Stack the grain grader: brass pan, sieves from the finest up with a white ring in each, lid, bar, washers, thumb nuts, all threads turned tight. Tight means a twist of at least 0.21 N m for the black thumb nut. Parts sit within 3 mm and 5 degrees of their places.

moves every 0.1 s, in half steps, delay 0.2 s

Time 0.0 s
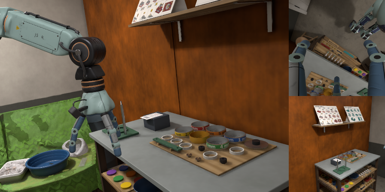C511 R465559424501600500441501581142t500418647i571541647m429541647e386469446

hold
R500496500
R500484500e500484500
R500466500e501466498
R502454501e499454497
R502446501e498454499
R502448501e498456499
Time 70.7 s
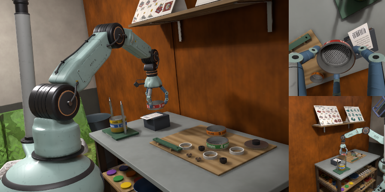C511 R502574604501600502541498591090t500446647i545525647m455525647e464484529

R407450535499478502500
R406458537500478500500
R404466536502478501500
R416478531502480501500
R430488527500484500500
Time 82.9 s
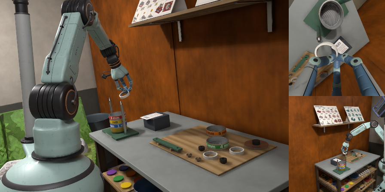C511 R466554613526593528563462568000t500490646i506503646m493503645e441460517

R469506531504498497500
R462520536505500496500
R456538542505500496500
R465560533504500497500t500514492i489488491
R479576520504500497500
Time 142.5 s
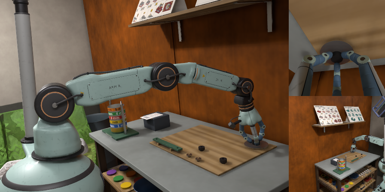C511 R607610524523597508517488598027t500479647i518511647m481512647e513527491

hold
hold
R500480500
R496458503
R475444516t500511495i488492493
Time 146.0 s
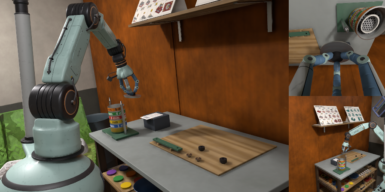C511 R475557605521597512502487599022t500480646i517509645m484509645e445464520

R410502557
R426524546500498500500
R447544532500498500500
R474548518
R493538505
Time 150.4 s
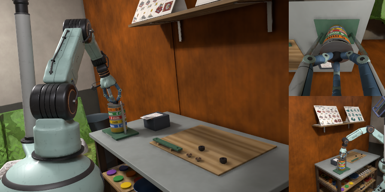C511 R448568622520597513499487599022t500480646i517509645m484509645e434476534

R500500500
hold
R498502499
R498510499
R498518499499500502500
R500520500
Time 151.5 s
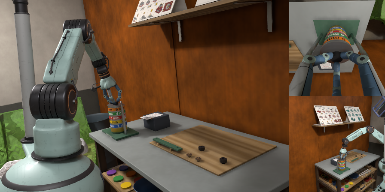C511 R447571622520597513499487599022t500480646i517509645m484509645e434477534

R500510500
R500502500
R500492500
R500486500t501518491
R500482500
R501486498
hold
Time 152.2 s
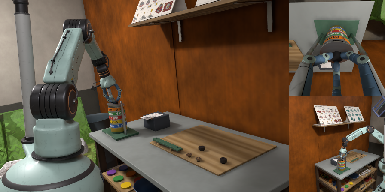C511 R447569622519597512499488599022t500481645i517509645m484509646e434476534

R500500500
hold
Rt501517491i483485488m512491493
hold
R502498501499500502500t501517491
R502494501499500506500
R502498501499500506500
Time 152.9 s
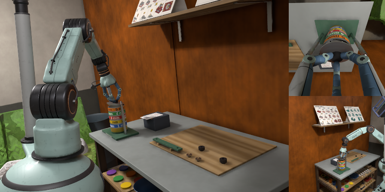C511 R447568622519597512499488599022t500481645i516509645m484509646e434476534

R502508501
R502514501
hold
hold
hold
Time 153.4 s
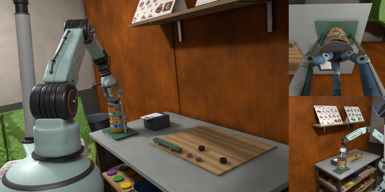C511 R448569622516598511500489599022t500481645i516509645m484509646e435477534

Rt501509496i491492495m506496497
Rt500501500i499500500m501500500
Rt500498500i502501500m498501500
Rt500496500i504502500m496502500
Rt500493500i506503500m492505500
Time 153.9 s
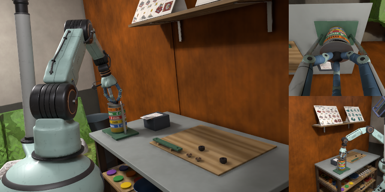C511 R448569622516598511500489599023t500480646i517510645m483509646e435477534

Rt500493501i506504501
Ri505503501
hold
R500490500t500499500
R500472500t500499500
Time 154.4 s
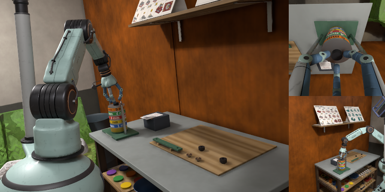C511 R448569622516598511500489599039t500472646i523514646m476514646e435477534

R505456491500502500500
R515450481499506502500
R533460461500514504500t500499500i501501500m499501500
R554480441502522505500
R567498425501528507500t500499500i501501500
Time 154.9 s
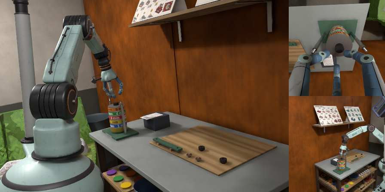C511 R450560619516598511503489599041t500471646i525514646m475514646e435473531

R570510420501530507500i501500500
R569520422501530507500t500499500i501500500m499501500
R569530422501530507500
R564538426499528506500t500499500i501501500
R563546428499530506500
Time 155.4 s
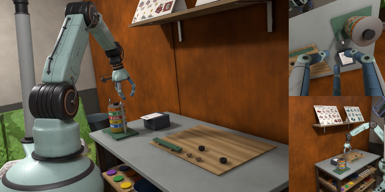C511 R468561599511599509529488595044t500470646i526515646m474515646e444463519

R562552430499530506500t500499500i501501500m499500500
R562552430499528506500
R561552429499528506500t500499500i501500500
R560552430497530505500
R562552430497530505500t500499500i501500500m499501500
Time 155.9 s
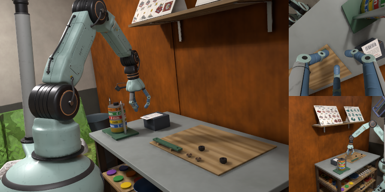C511 R486575580507600506555491583047t500469646i527516647m473516646e453461513

R562552430497530505500
R562552430498528503500t500499500i501501500m499501500
R561554429498530503500
R557556436497528505500
R549560445498522503500
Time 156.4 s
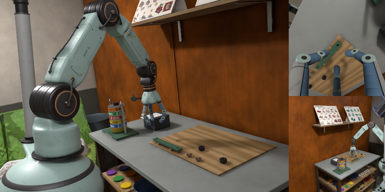C511 R503589561503600503576496565049t500468646i528516647m472516647e464464510

R533558461499516502500t500499500m499500500
R514548483
R502530497
R500514500
hold
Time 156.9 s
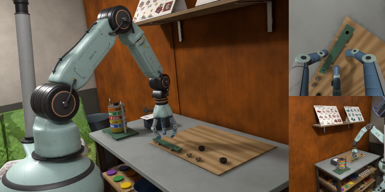C511 R512603551500600501585499553051t500467647i528517647m471517647e475472510

R500500500
hold
hold
R500516500
R500532500
R500536500
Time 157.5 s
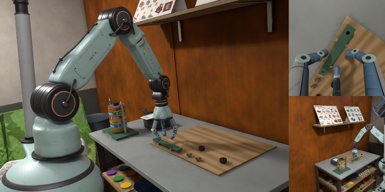C511 R512604551501600501585499553051t500466647i528517647m471517647e476473510

R502528501
R500516500
R500506500i501500500
Ri503501501
R500502500497500501500t500506500i497497501m505497500
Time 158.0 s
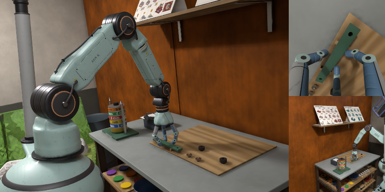C511 R512611551501600501585499553050t500466647i527516646m471517647e478478513

Rt500512500i492494501m510494500
Rt500512500i491494501m510494500
Rt500508500m508496500
Rt500502498i497498498m503498498
Rt500505496i494495495m505495496
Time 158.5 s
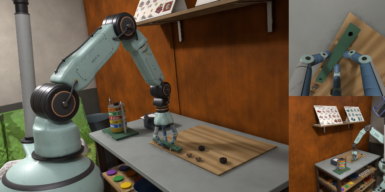C511 R512612551500600500585499553036t500474647i522513647m477513647e479478513

Rt500507496i494493495m506494496
Rt500510497i494493497m506493497
Ri496494498m504494498
Rm503494498
Ri497494498m502493498
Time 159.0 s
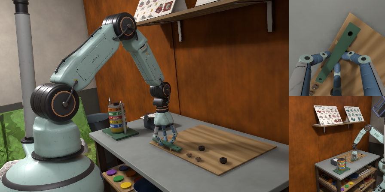C511 R512612551500600500585500553030t500474646i517512645m482512645e479478513

R500496500
R499480502i498493498
R495458504i494495497m506495497
R480438523
R465426542
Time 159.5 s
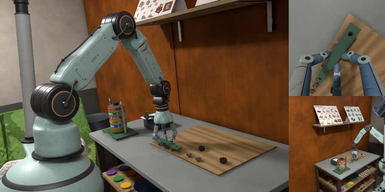C511 R512609551500600500585500553029t500474647i517511645m482511645e478477513

R453422559500502500500
R449426563i497494498m503495498
R445428565
R447428566
R447430566i498493498
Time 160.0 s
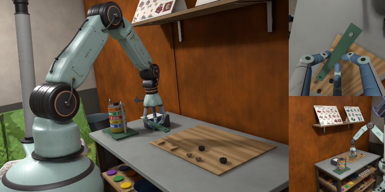C511 R501589564501600500585499553027t500474647i515512644m484512644e467467512

R446428568500502500500
R445430565
R448430565m502494498
R446432568
R441440572
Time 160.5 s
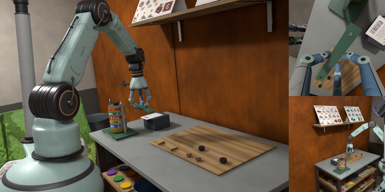C511 R485570582501600500586499552027t500474647i515512644m484512644e456463513

R436452577
R433462582502502501500
R431476583i499493499m501494499
R430486584
R430494584499502502500
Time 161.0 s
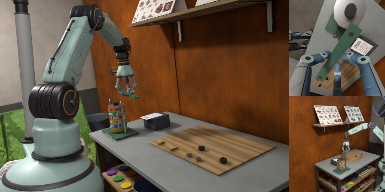C511 R468556602500600501586499551027t500474647i515512644m484511644e448466521

R430500584
R441514572
R455524555
R476532530
R491536511
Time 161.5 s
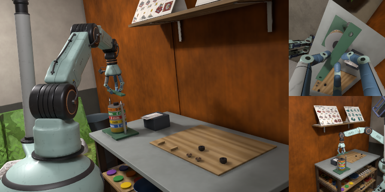C511 R450557623500600500587500550027t500474647i516511645m484511645e440481537

R499524502
hold
hold
Ri499493498m500493499
hold
R502504501495500502500
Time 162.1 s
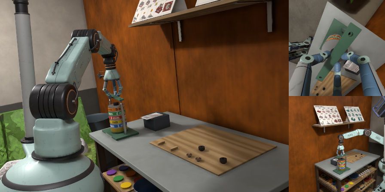C511 R448562626500600500586500550027t500474647i516511645m484511645e439487540

R503512502488500505500
R503516504488500505500
R502514501
R500510500
R501508498
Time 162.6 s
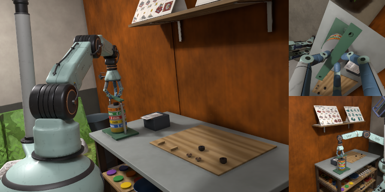C511 R448564626497600494586505550027t500474647i515511645m483511645e439494544

R500506500
hold
Ri500493499
hold
hold
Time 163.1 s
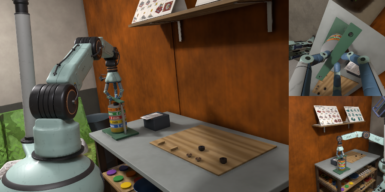C511 R448566626497600494586506550027t500474647i515511645m483511645e439495544

R500506500
R500512500
R500514500
R501512498
hold
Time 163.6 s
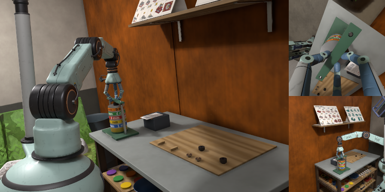C511 R448568626497600494586506550028t500474647i516511645m484511645e439495544

R500502500
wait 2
Rt500508497i499496499m500496499
Rt500503499i500498500m500498500
Rt500499500i501501500m499501500
Rt500497500i503502500m497502500
Rt500495500i505503500m495503500
Rt500494499i510504501m490504501
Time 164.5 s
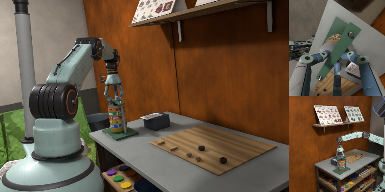C511 R448569626497600494586506550029t500472648i516511645m484511645e439495545

Rt500497499
Rt500500499m494502501
R500496500i503501501
R500480500
R502462497500498500500t500501500
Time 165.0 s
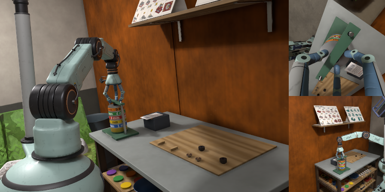C511 R448569626497600494586506550046t500467646i526516646m474516646e439495545

R515460477500494500500i501500500
R532466456500490500500t500504500i496497500m503498500
R549480433502484501500t500504500
R561494420502480501500t500504500m503498500
R565506413502478501500i497498499m502498500
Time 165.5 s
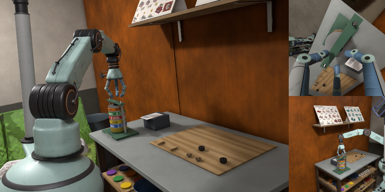C511 R453561619498600494583505555044t500470646i526515647m475515646e441487540

R566512411500476500500t500505498i493496497m507496498
R565520413500478500500t500501500i498499500m501499500
R561526415502478501500t500504499i495497499m505497499
R560530417502478501500t500499501i501500501m500500501
R560532417500478500500i503501501m498501501
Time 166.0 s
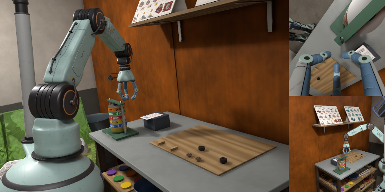C511 R471564596498600496570504571032t500475646i520512645m480512645e449469524

R563534416500478500500i504502501
R563534416500478500500
R560534417500478500500
R560534417501478498500
R562534418503478499500
